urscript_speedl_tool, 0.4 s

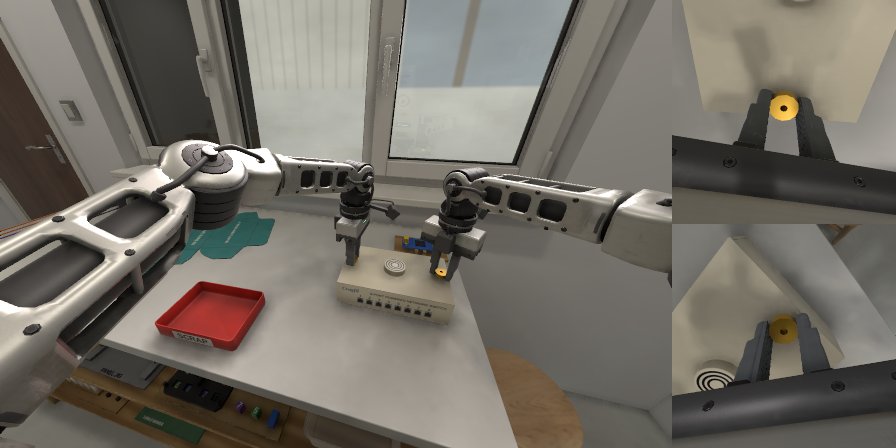R 245 344 404, 0 100 0, 70 0 -72, 25. L 43 344 461, 0 100 0, -39 0 -92, 25. Base. Camera 427, 0 48 88, 100 0 0

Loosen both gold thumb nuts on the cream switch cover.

speedl(in_tool([-0.001, 0.001, 0.000, 0.00, 0.00, -0.65]), a=5) # right
rq_move(163) # right
speedl(in_tool([0.000, 0.000, 0.000, 0.00, 0.00, -0.67]), a=5) # left
rq_move(161) # left
set_base([0.000, 0.000, 0.000])
